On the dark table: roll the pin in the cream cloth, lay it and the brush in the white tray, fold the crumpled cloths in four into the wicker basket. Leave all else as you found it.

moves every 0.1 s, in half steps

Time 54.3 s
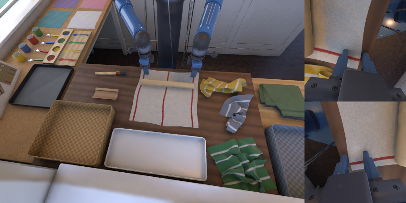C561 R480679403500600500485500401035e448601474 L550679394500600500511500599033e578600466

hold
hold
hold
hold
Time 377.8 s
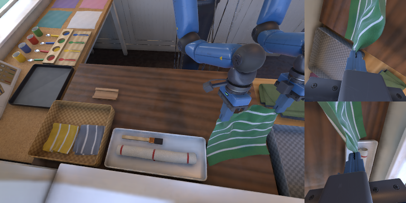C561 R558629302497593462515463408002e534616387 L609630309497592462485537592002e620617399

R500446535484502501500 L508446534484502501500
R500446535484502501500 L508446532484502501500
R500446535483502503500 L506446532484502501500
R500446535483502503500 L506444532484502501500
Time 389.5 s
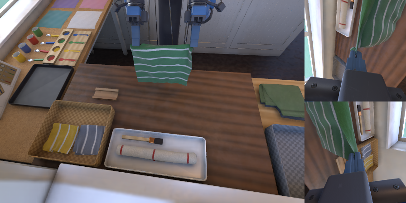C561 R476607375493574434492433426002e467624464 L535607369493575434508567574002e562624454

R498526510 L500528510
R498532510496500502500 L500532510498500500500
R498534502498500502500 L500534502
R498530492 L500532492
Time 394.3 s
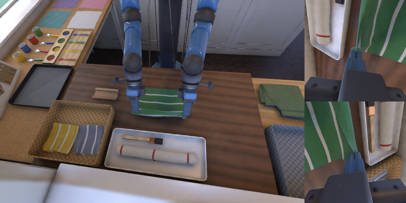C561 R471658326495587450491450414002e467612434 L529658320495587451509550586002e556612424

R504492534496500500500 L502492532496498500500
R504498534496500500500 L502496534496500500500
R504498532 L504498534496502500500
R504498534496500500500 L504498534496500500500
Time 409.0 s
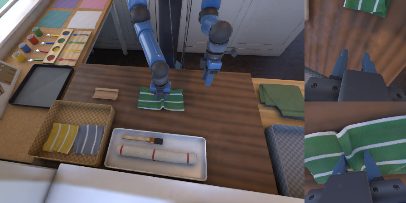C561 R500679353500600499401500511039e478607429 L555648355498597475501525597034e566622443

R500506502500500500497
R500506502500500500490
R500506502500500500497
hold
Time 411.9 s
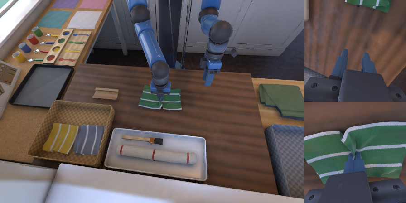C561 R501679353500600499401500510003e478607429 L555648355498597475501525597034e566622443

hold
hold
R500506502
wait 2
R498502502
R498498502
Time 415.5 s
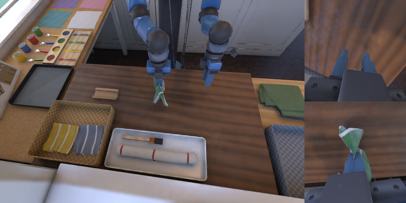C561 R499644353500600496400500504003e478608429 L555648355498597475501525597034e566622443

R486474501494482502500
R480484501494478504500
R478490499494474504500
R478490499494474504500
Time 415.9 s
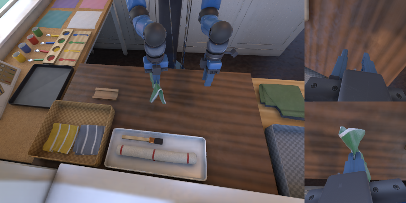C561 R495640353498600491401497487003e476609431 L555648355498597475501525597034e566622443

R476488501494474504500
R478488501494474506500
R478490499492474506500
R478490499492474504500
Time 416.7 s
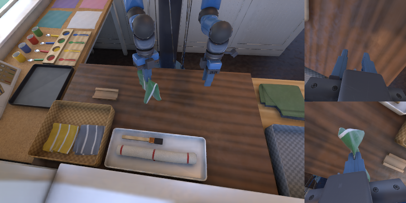C561 R485635353497598480414488451003e472612435 L555648355498597475501525597034e566622443

R478488501492474506500
R478490501492474506500
R478492499494476506500
R476496499496476508500
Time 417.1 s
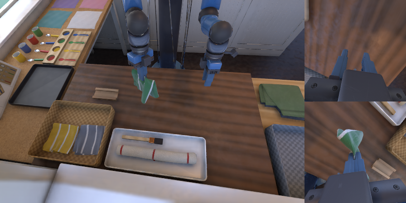C561 R480633353497597475425481436003e470614437 L555648355498597475501525597034e566622443

R476498499496476510500
R476498499494476510500
R476496499494474508500
R476494501494474508500
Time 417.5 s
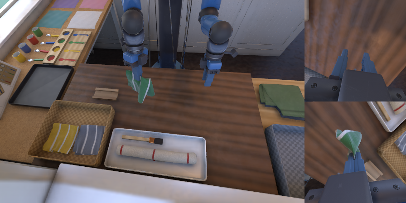C561 R475632352496596471440474424003e468615439 L555648355498597475501525597034e566622443

R476496501494476510500
R476498499494476510500
R476496499496476510500
R476496499496476510500
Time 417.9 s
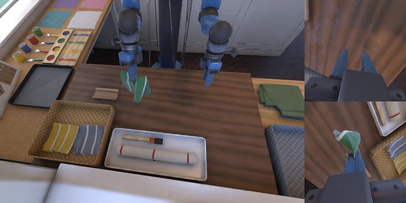C561 R470632352495594466458467415003e466616441 L555648355498597475501525597034e566622443

R476496499494476508500
R476496499494474508500
R476496499494474510500
R478496499496476510500
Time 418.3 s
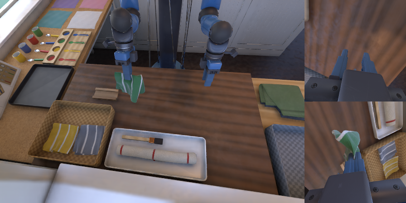C561 R464631352495592462477462410003e464617443 L555648355498597475501525597034e566622443

R484498499496482506500
R488498501496486504500
R492498500
R498498500500498502500
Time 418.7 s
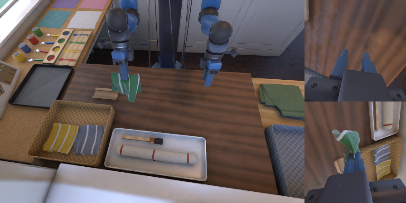C561 R461631352496591459488459410003e463618444 L555648355498597475501525597034e566622443

hold
hold
hold
hold
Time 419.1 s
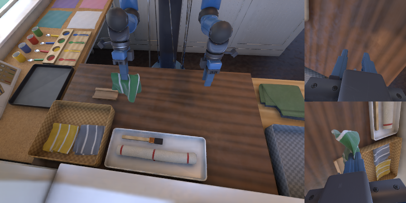C561 R462630352496591459489459409003e463618444 L555648355498597475501525597034e566622443

hold
hold
hold
hold
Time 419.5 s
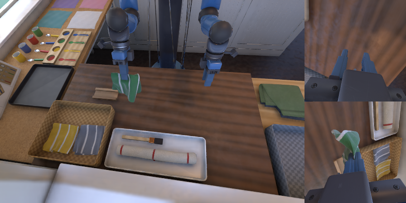C561 R461630352496591459488459409003e463618444 L555648355498597475501525597034e566622443

B502497500
B507491500
B515483500
B521476500
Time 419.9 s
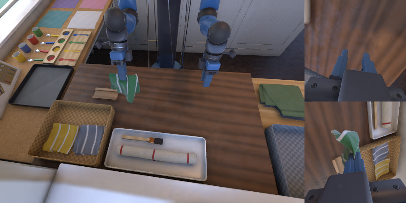C561 R459630350495591459489459410003e459618442 L552648353497597474501526597034e562622441

R492506494 B526470500
B530466500
B532464500
B532464500
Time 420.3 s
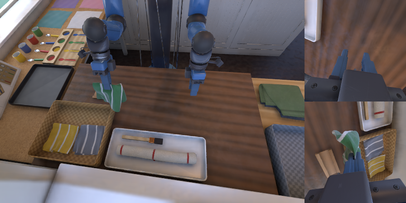C561 R442631338496591460488459409003e443618431 L535648341498597475501525597034e547622429

B530466500
B528468500
B524473500
B518479500
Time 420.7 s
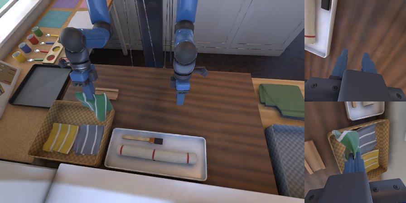C561 R426631327496591460488459409003e428618420 L519648330498597475501525597034e531622419

B512486500
hold
hold
hold
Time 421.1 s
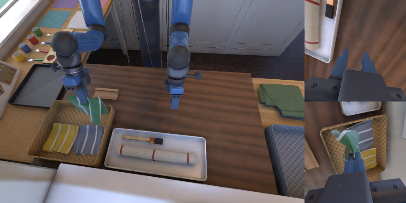C561 R422631324496591460488459409003e424618417 L515648327498597475501525597034e527622416

hold
hold
hold
hold
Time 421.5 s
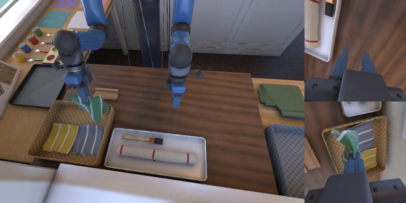C561 R423631325496591459488459409003e424618417 L516648328498597475501525597034e527622416

hold
hold
hold
hold
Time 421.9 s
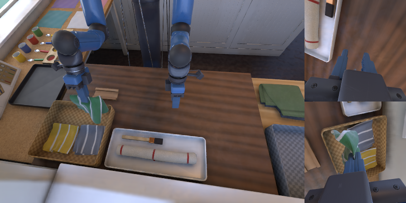C561 R423630325496591459488459409003e424618417 L516648328498597475501525597034e527622416

hold
hold
hold
hold
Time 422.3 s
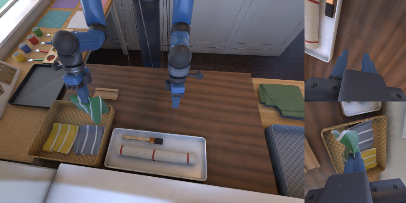C561 R422631325496591460488459409003e424618417 L516648328498597475501525597034e527622416

hold
hold
R490498494
R475498487
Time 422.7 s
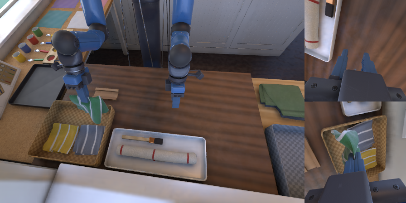C561 R422630324496591459489459409003e424618417 L516648328498597475501525597034e527622416

R463498480498500500500
R453498476
R449496474
R449496474498500500500
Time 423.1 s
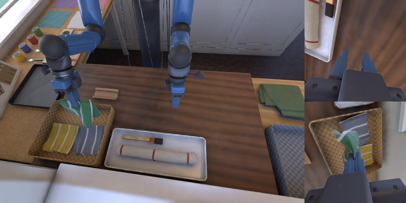C561 R412630319496591459488459410003e420616413 L516648328498597475501525597034e527622416

R449496474
R451498474
R449496472498498502500
R449496474
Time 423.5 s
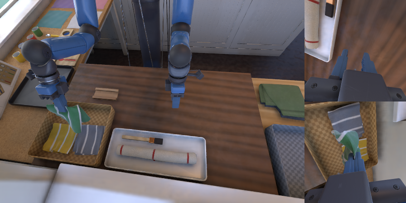C561 R401630313496591458489458410003e416613408 L516648328498597475501525597034e527622416

R451496474496500500500
R451498474
R454498468
R458500462498500500500
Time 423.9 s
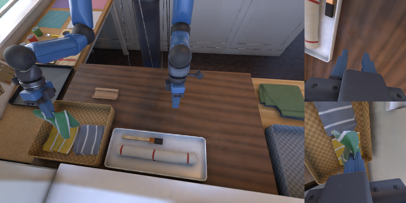C561 R390629307496590457489456411003e411609403 L516648328498597475501525597034e527622416

R462502458496500500500
R464504456496500502500
R466504456
R466504456496500500500
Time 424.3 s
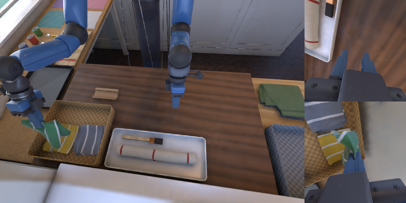C561 R382630297495589455489455411003e407603396 L516648328498597475501525597034e527622416

R470506455496500500500
R474510455496500500500
R482518455496500500500
R492526454494500502500
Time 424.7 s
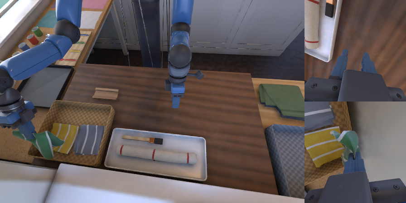C561 R376633287496588453489453413003e403596390 L516648328498597475501525597034e527622416

R496532458494500502500
R498536464494500500500
R499532476494500500500
R500528490
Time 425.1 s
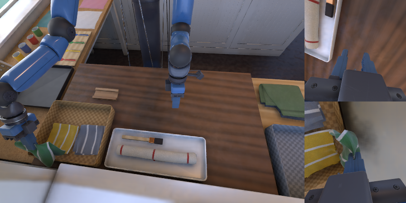C561 R375641279495586449489449415003e402591385 L516648328498597475501525597034e527622416

hold
R502504502
hold
hold
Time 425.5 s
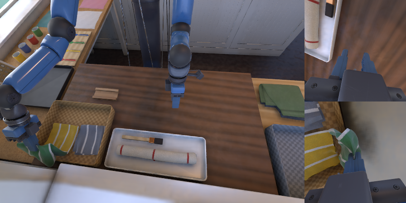C561 R375643279495586449489449415003e402591385 L516648328498597475501525597034e527622416

hold
hold
hold
R500498500
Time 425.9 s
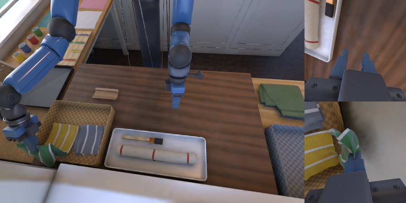C561 R375643279495586449489449415003e402591385 L516648328498597475501525597034e527622416

hold
hold
hold
hold
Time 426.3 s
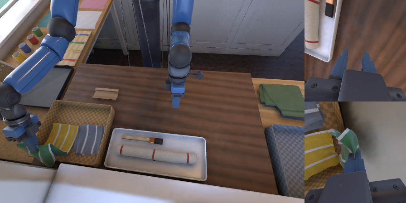C561 R375643279495586449489449415003e402590385 L516648328498597475501525597034e527622416

hold
hold
hold
R498502504498500500500
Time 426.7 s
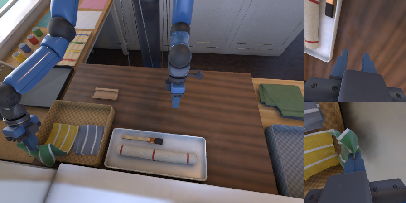C561 R375643279495586449489449415003e402590385 L516648328498597475501525597034e527622416

R498504510
R499510516496500500500
R499514518496500502500
R499518518496500502500
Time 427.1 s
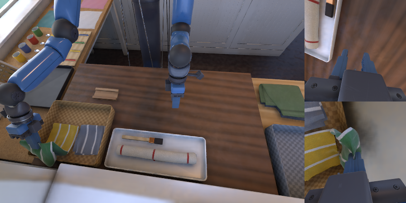C561 R375645282494585447490447416003e403595389 L516648328498597475501525597034e527622416

R501520516496500500500
R501520516496500500500
R501518516496500500500
R503518516496500500500
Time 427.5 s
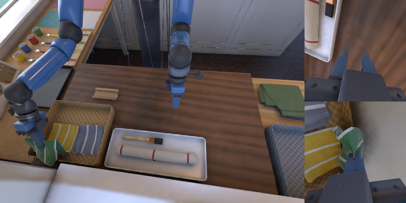C561 R375649285494583445490444418003e404600394 L516648328498597475501525597034e527622416

R503516516494500500500
R501518518
R501516520496500500500
R503516520
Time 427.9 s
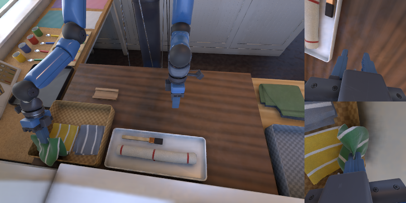C561 R376653289494581442490442420003e405605399 L516648328498597475501525597034e527622416

R503516520498500500500
R501514518496500500500
R503516520
R503516520496500502500
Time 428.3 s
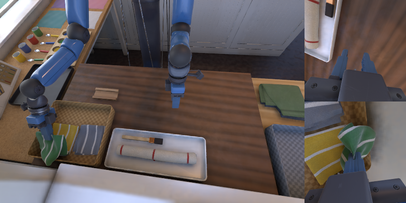C561 R376657293494580440490440421003e406609404 L516648328498597475501525597034e527622416

R503516520
R503516520496500500500
R501516520496500500500
R501516520496500500500
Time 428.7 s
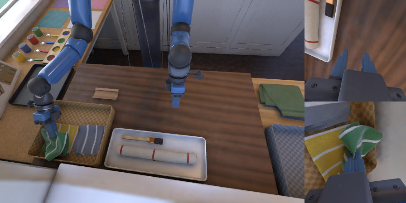C561 R377661298493578438490438422003e408612409 L516648328498597475501525597034e527622416

R501514520496500500500
R503516520496500500500
R503516518494500500500
R501516520
